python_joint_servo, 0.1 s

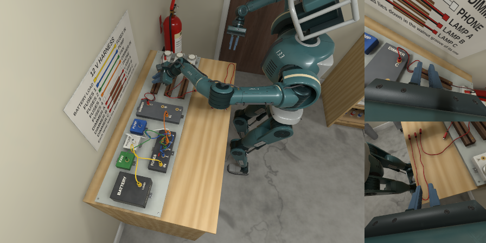R joints 40 98 -55 127 123 -57 111, 306 -273 146, 4 62 -78, 100 -8 -2, 17. L joints 97 23 -112 77 53 -49 93, 692 116 169, 74 -2 -67, 19 -95 23, 17. Torso joints 447. Base. Camera 375 860 1019, 11 -52 -85, -97 -22 1
right.servo_j([0.703, 1.706, -0.961, 2.219, 2.154, -0.988, 1.938])
right.gripper.move(0.017)
left.servo_j([1.695, 0.400, -1.950, 1.344, 0.918, -0.861, 1.624])
left.gripper.move(0.017)
torso.move(0.447)
base.move(0.000, 0.000, 0.000)

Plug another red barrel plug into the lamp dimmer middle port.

right.servo_j([0.704, 1.707, -0.958, 2.220, 2.154, -0.990, 1.941])
left.servo_j([1.738, 0.419, -1.959, 1.524, 0.892, -0.922, 1.622])
